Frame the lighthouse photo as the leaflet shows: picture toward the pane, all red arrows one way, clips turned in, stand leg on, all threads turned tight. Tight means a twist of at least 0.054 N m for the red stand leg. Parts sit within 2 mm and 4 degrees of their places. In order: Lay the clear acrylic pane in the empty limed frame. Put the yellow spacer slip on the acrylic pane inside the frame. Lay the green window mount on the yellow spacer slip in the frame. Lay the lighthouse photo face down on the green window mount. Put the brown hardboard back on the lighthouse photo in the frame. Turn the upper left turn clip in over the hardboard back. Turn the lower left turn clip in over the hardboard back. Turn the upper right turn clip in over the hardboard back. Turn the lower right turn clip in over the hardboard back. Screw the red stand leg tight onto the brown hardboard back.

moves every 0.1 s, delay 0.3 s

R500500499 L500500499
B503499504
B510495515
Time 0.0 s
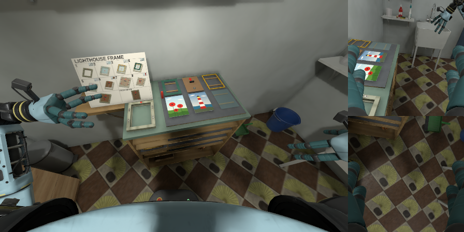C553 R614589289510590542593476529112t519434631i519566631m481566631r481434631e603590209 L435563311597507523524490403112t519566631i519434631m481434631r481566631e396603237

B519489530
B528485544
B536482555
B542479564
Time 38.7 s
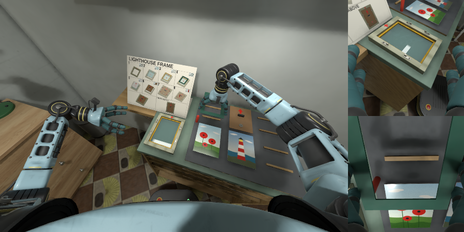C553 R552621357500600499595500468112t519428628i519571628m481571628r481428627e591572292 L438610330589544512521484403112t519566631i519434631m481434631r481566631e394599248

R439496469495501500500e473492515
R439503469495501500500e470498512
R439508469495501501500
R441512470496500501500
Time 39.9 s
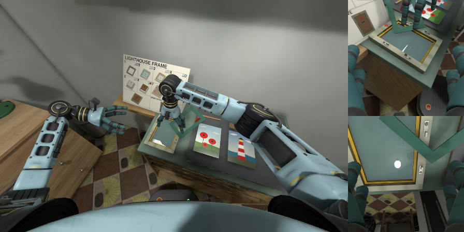C553 R493623328500599484594494466112t519435631i519563632m481563632r481436632e561574301 L438611330589544512521484403112t519566631i519434631m481434631r481566631e394599248

R506500500501502499500t500508500i500492500m500492500r500508500
R511502501503505497500t500512500i500488500m500488500r500512500
R517503502504509495500t500511500m500489500r500512500
R520503502506511493500t500511499i500490499m500490499r500511499
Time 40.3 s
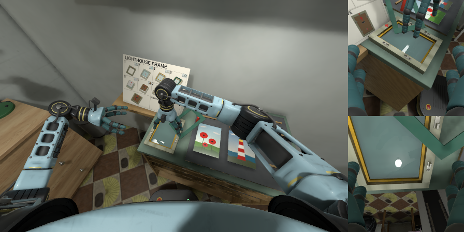C553 R491625327500599484594495466112t519434631i519566631m481565631r481435631e559575301 L438611330589544512521484403112t519566631i519434631m481434631r481566631e394599248

R521502502506512492500t500511500i500490500m500489500r500511500
R521502502507513492500t500512500i500489500m500489500r500511500
R520501502506513492500t500512500i500489500m500488500r500512500
R520501502506513492500t500512500i500489500m500489500r500511500
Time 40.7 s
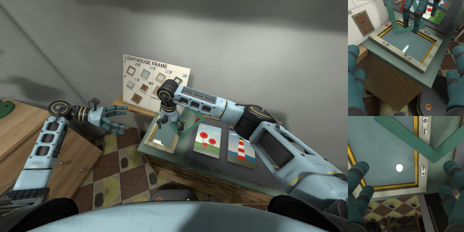C553 R495626328504599488590492458090t519447631i519554631m481553631r481447631e562575300 L438611330589544512521484403112t519566631i519434631m481434631r481566631e394599248

R520502502506513492500t500512500i500489500m500489500r500512500e508495501
R520502503507513492500t500512500i500489500m500488500r500512500e509491502
R521502503507513492500t500505500i500488500m500489500r500511500e508491502
R520502502507512492500t500504500i500495500m500495500r500505500e507493501
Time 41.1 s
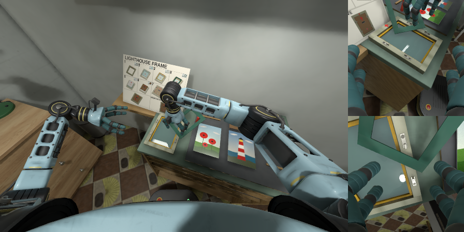C553 R502627329512599494582487444063t519462631i519541631m481540631r481460631e565575300 L438611330589544512521484403112t519566631i519434631m481434631r481566631e394599248

R521502502506512492500i500494500m500496500r500504500e506492502
R521503503506513492500t500505499i500495499m500495499r500505499e506491502
R521503503506513493500t500501500i500498500m500498500r500501500e506491502
R522504503506513493500i500499500
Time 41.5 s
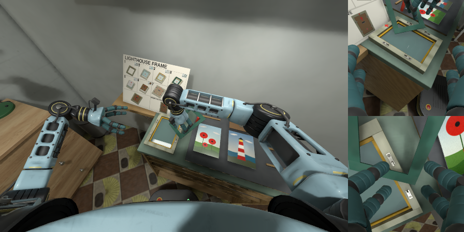C553 R509628330521598500570485430041t519472631i519529632m481528631r481472631e569572301 L438611330589544512521484403112t519566631i519434631m481434631r481566631e394599248

R521504503506510494500r500499500
R518504502504508495500e506495500
R512503501
R506501500501502498500
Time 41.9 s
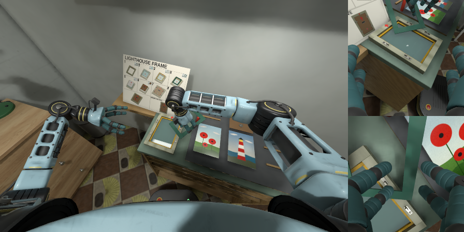C553 R517629332530595503557485419036t519475631i519526631m481526631r481474631e571570301 L438611330589544512521484403112t519566631i519434631m481434631r481566631e394599248

hold
hold
R502503499
R503506499
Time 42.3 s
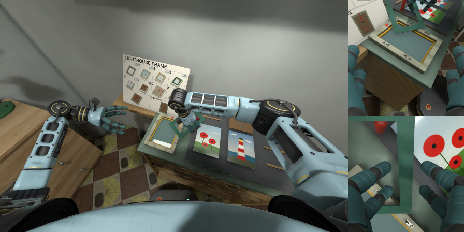C553 R521630332534594504551485415036t519474631i519526631m481526631r481474631e573568301 L438611330589544512521484403112t519566631i519434631m481434631r481566631e394599248

R504509499
R504509499
R503507499
hold
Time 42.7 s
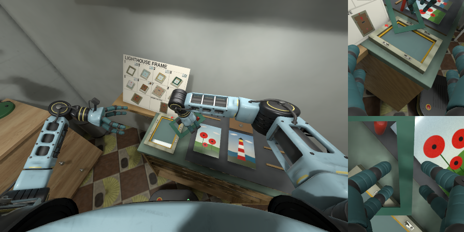C553 R522631333535594505551485415036t519474631i519526631m481526631r481474631e573569301 L438611330589544512521484403112t519566631i519434631m481434631r481566631e394599248

hold
Rt500506500i500493500m500493500r500506500
Rt500512500i500487500m500487500r500512500
Rt500512500i500487500m500487500r500512500
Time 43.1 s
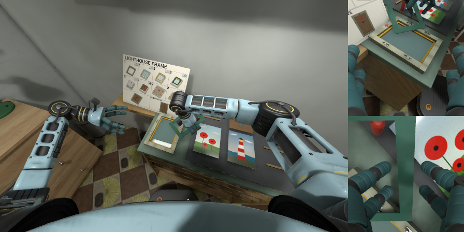C553 R522634333535594504551485415036t519474631i519526631m481526631r481474631e573570301 L438611330589544512521484403112t519566631i519434631m481434631r481566631e394599248

Rt500502499i500496499m500496499r500504499
Rt500505498i500490496m500491496r500509497
Rt500510495i500483492m500484492r500515493
Rt500513495i500481492m500481492r500519492
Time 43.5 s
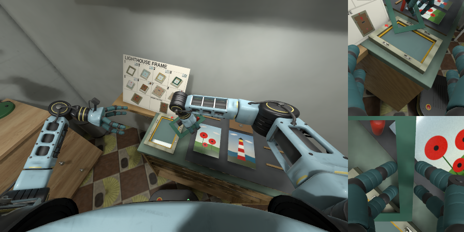C553 R522634333535594505551485415018t519483631i519517632m481517632r481482631e573570301 L438611330589544512521484403112t519566631i519434631m481434631r481566631e394599248

hold
Rm500483493
hold
hold
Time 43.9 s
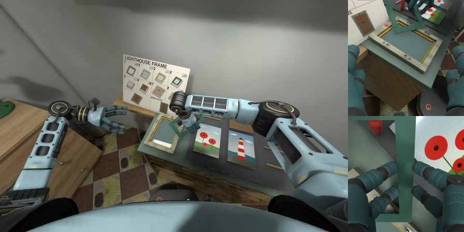C553 R522634333535594505551485415015t519484630i519515630m481515630r481484630e573570301 L438611330589544512521484403112t519566631i519434631m481434631r481566631e394599248

hold
hold
hold
hold
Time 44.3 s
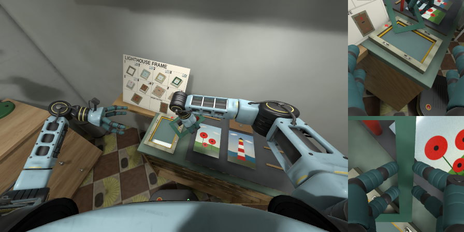C553 R522634333535594505551485415015t519484630i519515630m481515630r481484630e573570301 L438611330589544512521484403112t519566631i519434631m481434631r481566631e394599248

R501498498
R501496496
R500493493
R499490489
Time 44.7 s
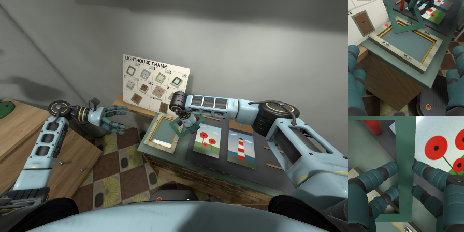C553 R522634333535594505551485415015t519484630i519515630m481515630r481484630e573570301 L438611330589544512521484403112t519566631i519434631m481434631r481566631e394599248

R495489485500499501500e501493502
R492490482499498501500e498489504
R490494484498494502500e497489504
R489497487496490503500e498494502
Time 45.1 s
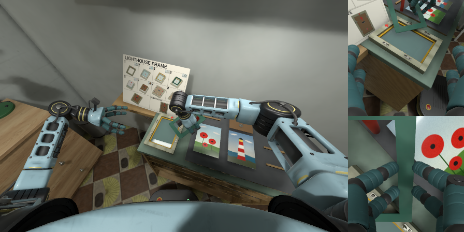C553 R522632331535594505551486415015t519484630i519515630m481515630r481484630e574569301 L438611330589544512521484403112t519566631i519434631m481434631r481566631e394599247

R489499491496487504500
R490500493495486505500
R491501495495486505500
R491501496495486505500
